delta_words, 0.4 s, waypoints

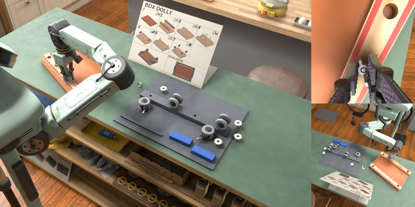R -365 945 1139, 0 100 1, -48 0 -88, 13. Base. Camera 1894, 2 69 72, 100 -2 0

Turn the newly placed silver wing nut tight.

R right 1 near 1 tipnear 1 open 13 B500501500
